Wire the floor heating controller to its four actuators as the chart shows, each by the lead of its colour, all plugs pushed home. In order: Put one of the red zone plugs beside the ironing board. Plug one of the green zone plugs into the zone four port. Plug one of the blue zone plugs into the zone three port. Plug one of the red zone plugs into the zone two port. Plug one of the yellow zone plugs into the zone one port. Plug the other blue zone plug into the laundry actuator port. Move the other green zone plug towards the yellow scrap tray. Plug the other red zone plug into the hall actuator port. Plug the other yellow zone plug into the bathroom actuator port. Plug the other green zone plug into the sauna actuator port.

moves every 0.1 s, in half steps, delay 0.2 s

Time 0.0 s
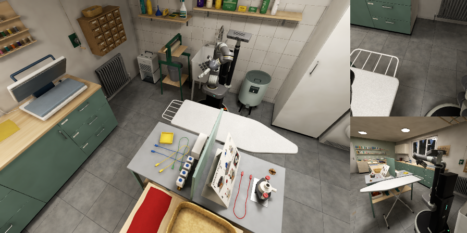C549 R548729589423561516524504597152t500408676i530590678m500590678r470590678e606713673

hold
B500500502
B500500507
B500500515
B500500523
B500500531
B500500537
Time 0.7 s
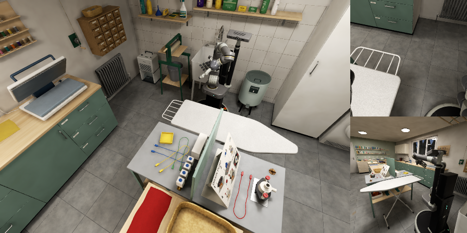C549 R551729587422561514521504598152t500408676i530590678m500590678r470590678e606713673

R502500500 B500500544
B500500550
B500500555
B500500560
B500500565
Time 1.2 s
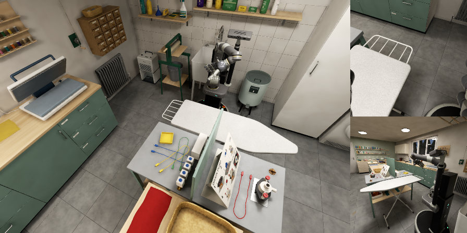C549 R565729580421561503507504600152t500408676i530590678m500590678r470590678e607713672

B500500570
R502500500 B500500574
B500500577
B500500578
B500500580
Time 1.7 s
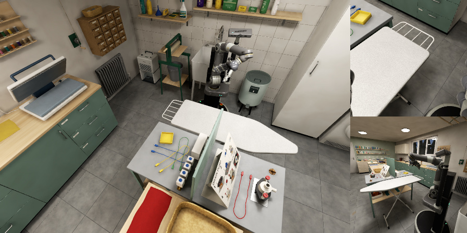C549 R595729571424561480478504597152t500408676i530590678m500590678r470590678e608713672

B500500581
B500500581
B500500581
B500500580
B500500578
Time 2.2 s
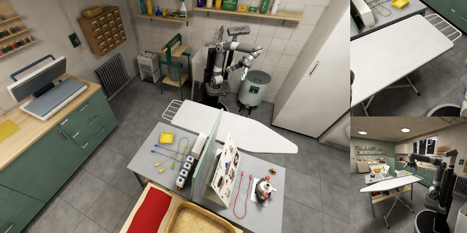C549 R625729571432561460452504587152t500408676i530590678m500590678r470590678e610713671

B500500576
B500500572
B500500568
B500500564
B500500559
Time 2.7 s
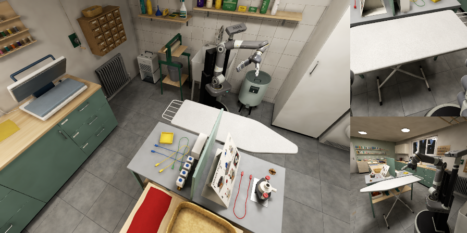C549 R659729582449561440426504567152t500408676i530590678m500590678r470590678e612713672

B500500553
R498500498 B500500547
B500500541
B500500535
B500500528
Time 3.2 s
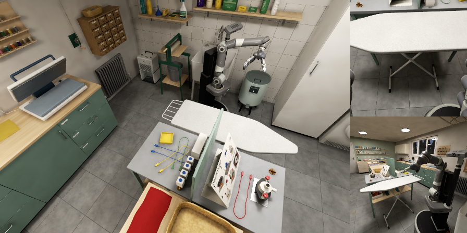C549 R677729594462561430414504550152t500408676i530590678m500590678r470590678e613713673

B500500520
B500500512
R498500498 B500500505
B506500501
B518500500
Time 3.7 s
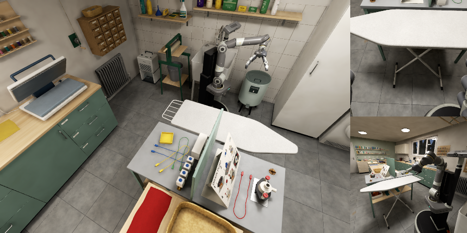C549 R684729600468561428410504543152t500408676i530590678m500590678r470590678e613713673

B531500499
B542500499
B551500500
R502500498 B557500500
B560500500
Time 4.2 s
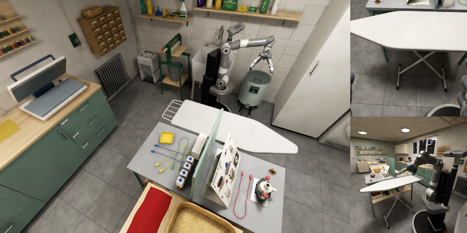C549 R694729588468561427410504543152t500408676i530590678m500590678r470590678e621713664

B560500500
B557500500
B551500500
B542500500
B531500500
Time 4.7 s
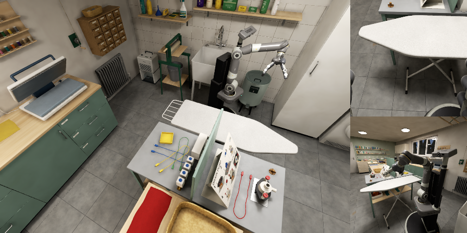C549 R715729563468561428410504543152t500408676i530590678m500590678r470590678e642713639

B518500500
B506500498
B503500491
B508500480
B514499469
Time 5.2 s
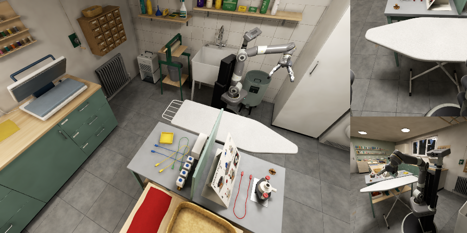C549 R722729554468561428410504544152t500408676i530590678m500590678r470590678e652713628

R500502496 B519499458
B523499450
R498500498 B527498442
B530498434
B532498430
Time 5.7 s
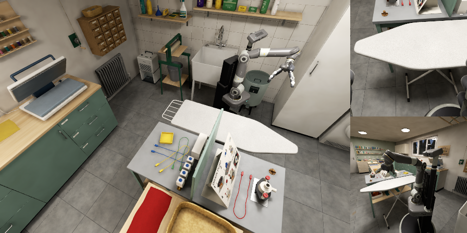C549 R715729536457561433418504557152t500408676i530590678m500590678r470590678e656713620

B533498427
B534497424
B534497424
R498500498 B533497428
B532498432
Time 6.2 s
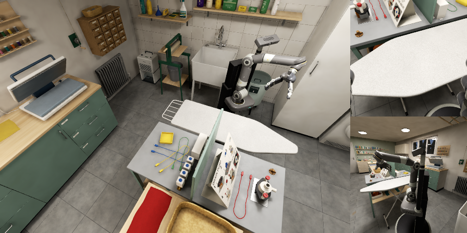C549 R697729508442561447435504576152t500408676i530590678m500590678r470590678e662713603

B530498437
B526498442
B522498451
B518499461
R502500502 B514499472
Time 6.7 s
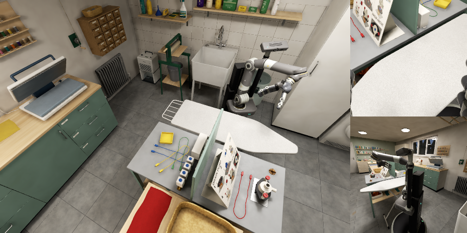C549 R670729483429561465459504591152t500408676i530590678m500590678r470590678e663713586

B508499481
R502498502
R504498502
hold
hold
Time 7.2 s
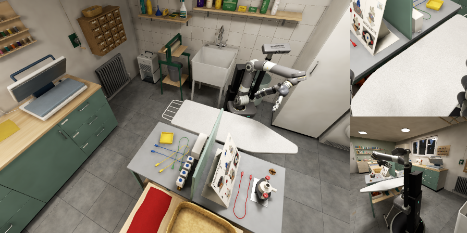C549 R662729478427561470465504594152t500408676i530590678m500590678r470590678e662713580

R498500500
hold
hold
hold
R500498500 B500500500
R500490500e500490500
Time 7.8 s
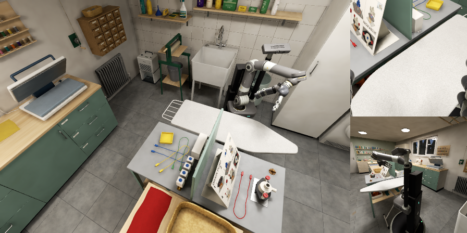C549 R662729478427561470466504594152t500408676i530590678m500590678r470590678e662713580

R500478500e500476500
R500468500e500466500
R500460500e500462500
R500450500e502460498
R500450500e500460498
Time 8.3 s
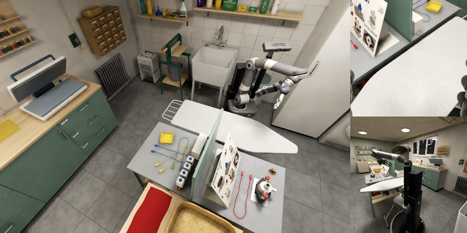C549 R662723478427561470466504594152t500408676i530590678m500590678r470590678e662708580

R500458500e500460500
R500458500e500460500
R498460500e500460500
R498462500e500460500
R500460500e500460500
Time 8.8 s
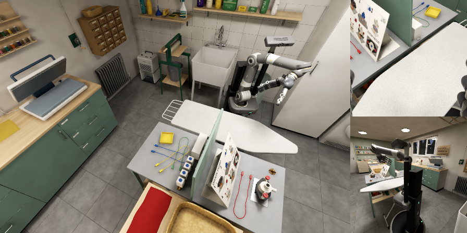C549 R662710478427561470465504594152t500408676i530590678m500590678r470590678e663697579

R500462500e500460500
R500462500e500460500
R500460500e500460500
R500458500e500460500
R500460500e500460500
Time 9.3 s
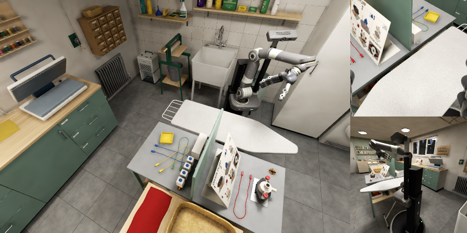C549 R662699478427561470466504594152t500408676i530590678m500590678r470590678e663686579

R500462500e500460500
R500462500e500460500
R500460500e500460500
R500460500e500460500
R500464500e500460502
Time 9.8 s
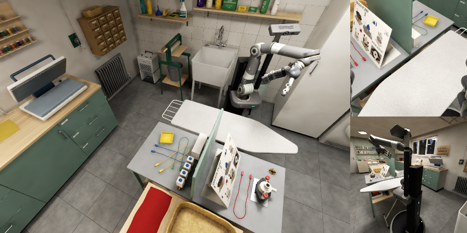C549 R662688478427561470466504594152t500408676i530590678m500590678r470590678e663675579

R500474500e498462504
R498486500e498476504
hold
R500498500
hold
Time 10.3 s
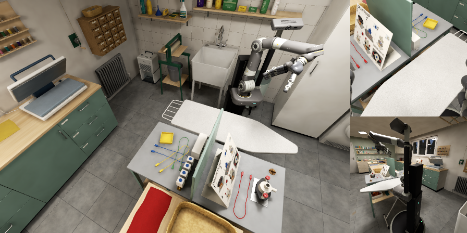C549 R662681478427561470465504594152t500408676i530590678m500590678r470590678e662665580

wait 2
Rt500493495i500501498m500501498r500501498
Rt500501500i500489504m500489504r500489504
Rt500522508i500485505m500485505r500485505
Rt500522509i500485505m500485505r500485505
Rt500522508i500485504m500485504r500485504
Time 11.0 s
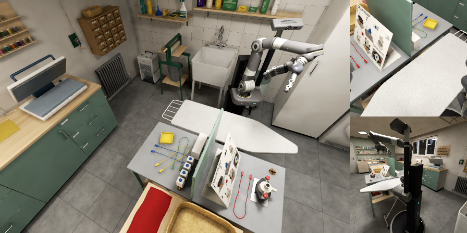C549 R662681478427561470466504594152t500405674i530588678m500588678r470588678e663665580

Rt500513503i500485503m500485503r500485503
Ri500485503m500485503r500485503
Rt500506501i500485502m500485502r500485502
Rt500507501i500488501m500485501r500485501
Rt500507500i500491500r500485500
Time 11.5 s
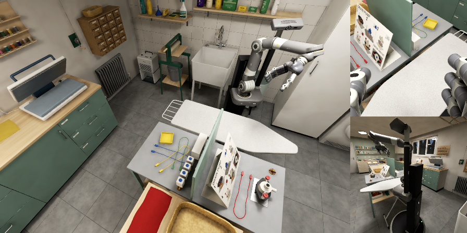C549 R662681478427561470466504594110t500431684i530564685m500564685r470564685e663665580

Rt500506500i500494500m500492500r500485500
Rt500507499i500495499m500494499r500485499
R498500498t500509500i500495499m500495499r500485499
R493504480500498500500t500510499i500496499m500495499r500485498
R486512455500494498500t500510499i500496499m500495499r500485498
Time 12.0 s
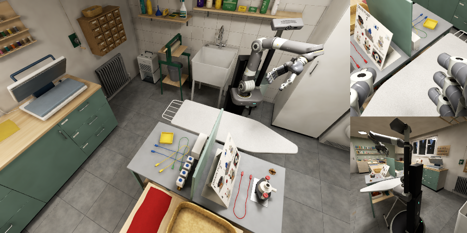C549 R662681478427561470466504594085t500439684i530550686m500548686r470542686e663665580

R477530431502490498500t500509498i500496499m500495499r500485497
R471548419502486496500t500509498i500496499m500496499r500486497
R469566413502482496500t500509498i500496499m500496499r500486496
R469578411502480496500t500509497i500496498m500497498r500486495
R469586415502478496500t500509496i500496498m500497498r500486494
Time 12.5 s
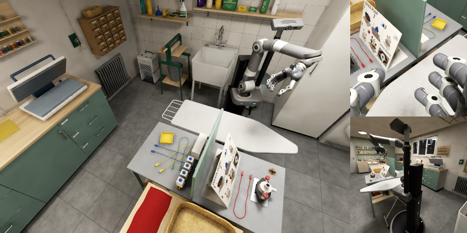C549 R657687464430563467460503591064t500453682i530544684m500540684r470519682e663664574

R471590417502478494500t500508496i500496498m500497498r500487494
R471592421502478494500t500508496i500496498m500496498r500487494
R471594423502478494500i500495498m500495498r500487493
R473596425502478496500i500495498m500495498r500488493
R473596425502478496500i500496498m500496498r500489493
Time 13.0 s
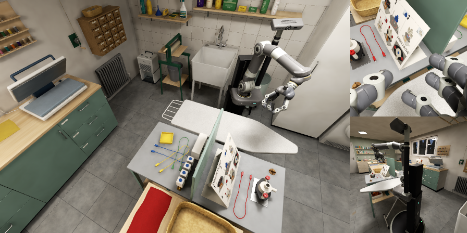C549 R650709443438566458446502584048t500465678i530538682m500536682r470501675e664665565

R473598425502478494500i500497498m500497498r500492494
R473598425502480494500r500495495
R473598425502480496500r500497495
R475598425502478496500r500497496
R475598425504478496500r500497496
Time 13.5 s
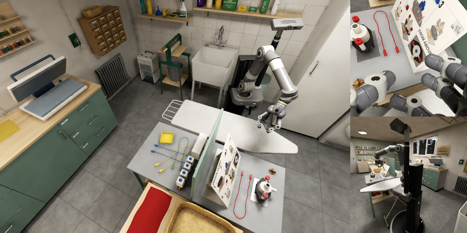C549 R642738419450571450430501571037t500469676i530531678m500529678r470484664e664667549

R475598425504480498500r500497496
R475598423502480498500r500498496
R475598423502478496500r500498496
R475594421502478496500r500498496
R475590419502482498500r500498496
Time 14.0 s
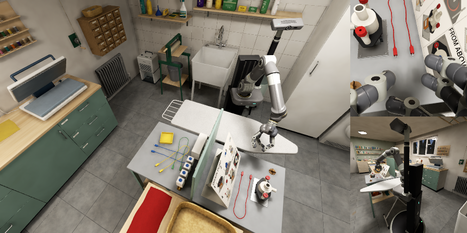C549 R636763400460574446419500559037t500469676i530531678m500529678r470480658e662675526

R481580423502486498500r500499496
R485568431r500499496
R486548445498496500500r500499496
R491532460r500499496
R497514480498498500500r500499496
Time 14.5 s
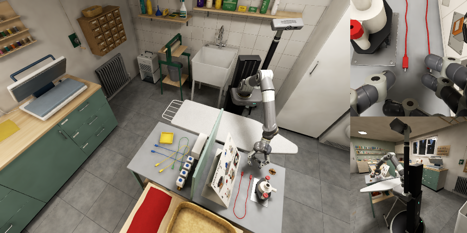C549 R629789377471577443411500546036t500469676i530531678m500529678r470477651e654691504

Rr500499496
Rr500499495
Rr500499495
R498504498r500499495
R490520488r500499495
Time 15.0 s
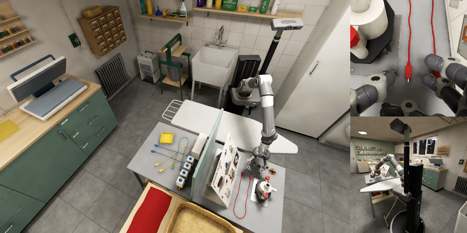C549 R628793371471577442410500545036t500469676i530531678m500529678r470475645e653696499

R485540477r500499495e485532473
R485550477500498500500r500499495
R491546484r500500495
R492540490r500500496
R496538492r500500496
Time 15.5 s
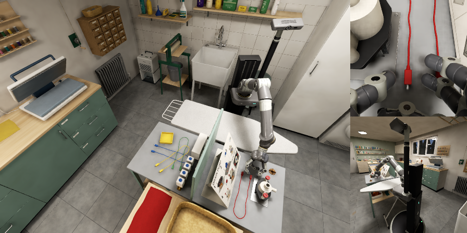C549 R626801367472577443410500544036t500469676i530531678m500529678r470474637e651702495

R496532496r500500495
R498526500
R498528502t500499501r500500495
Rt500498502r500500496
Rt500497503r500500496
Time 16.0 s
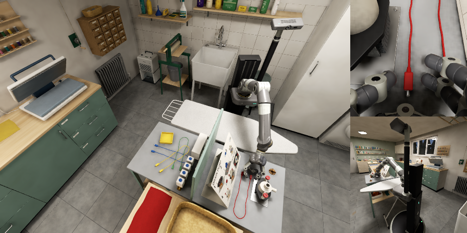C549 R625807365472576441410501544035t500470675i530531678m500529678r470473630e651706491

Rt500496504r500501496
R498524502t500495504r500501496
R498518500t500494503r500501496
R498510500t500494502r500501496
R498508500t500493500
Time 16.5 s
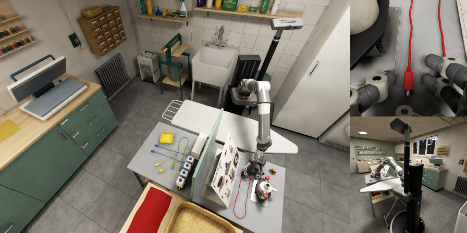C549 R625807365473575440410503543035t500470677i530531678m500529678r470474623e651706492

Rt500494499
Rt500496497
Rt500498497
Rm500492500
R502506500t500501501m500486496
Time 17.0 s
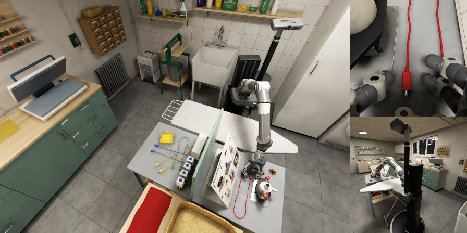C549 R624807366473576441410501544038t500467676i530531678m500529678r470475619e650706492

Rt500508503m500486496
Rm500487495
Rm500489496
Rm500489496
Rm500490497
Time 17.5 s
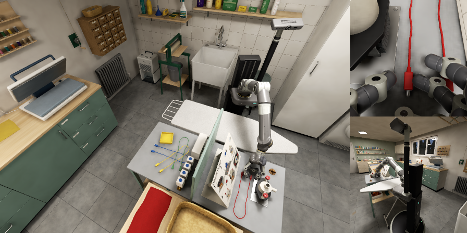C549 R625807365473576441410501544020t500471676i530531678m500514674r470475619e651706492

Rm500491497
Rm500493498
hold
hold
hold
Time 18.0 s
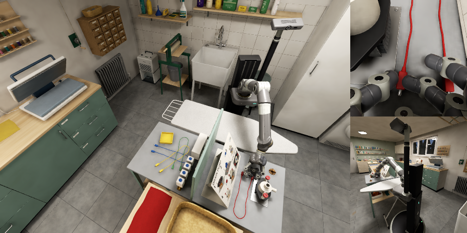C549 R625807365473576441410501543004t500473677i530531678m500500669r470475619e651706492

R496508502
R496502502
R496494502
R500478500t500503501m500501500
R502468500
R500462500
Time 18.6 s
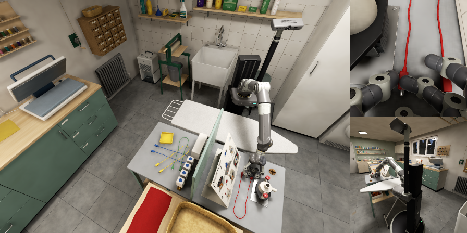C549 R624807365472576442410501544000t500474677i530531678m500497669r470475619e650706492

R500460500
R500462500
R500468500
R500480500
hold
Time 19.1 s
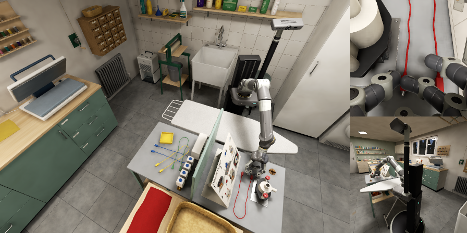C549 R625798365472576442410500544000t500477678i530531678m500498669r470475619e650702495

hold
hold
hold
Rt500498498i500492500m500513506
hold
Ri500493500m500513506
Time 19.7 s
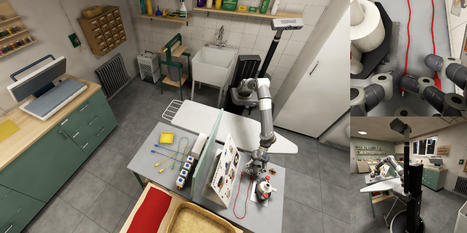C549 R625794365472576442410500544000t500477678i530531678m500498669r470475619e650701496

Rm500513505
Rm500512504
Rm500509502
hold
hold
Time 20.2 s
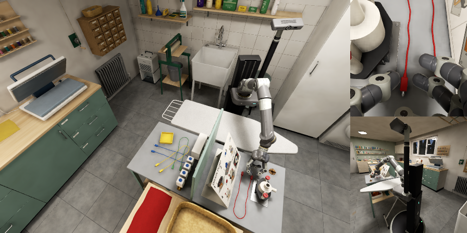C549 R625794365472576442410500544019t500475676i530523678m500518677r470475619e650701496

hold
R490500508502508500500
R481502515502516500500e508500500
R477502519502524500500e512500498
R471504523502528498500e518502497
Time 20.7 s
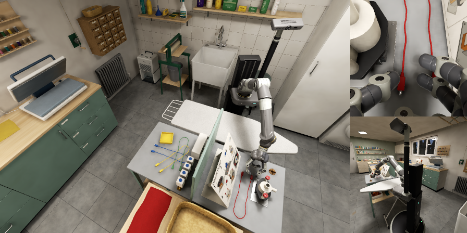C549 R623795367470577444412500547024t500475676i530523678m500522678r470475619e650701495

R473506523502528498500e520504495
R475508523502528498500
R477506519502524500500
R481506513502518500500
R490504508
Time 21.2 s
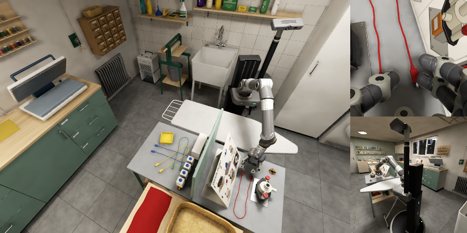C549 R616796373458578454427501568024t500475676i530523678m500522678r470475619e654702495

hold
hold
R500498500500502500500
hold
hold
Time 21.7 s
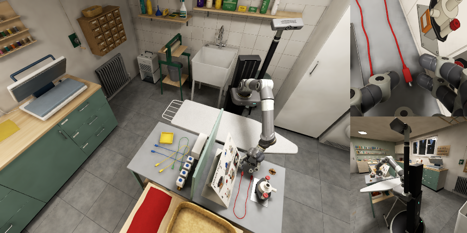C549 R614797375456579457431500572024t500475676i530523678m500522678r470475619e655703494

R496518494
R490536490500498500500
R488542490
R490534492
R496530496500498500500
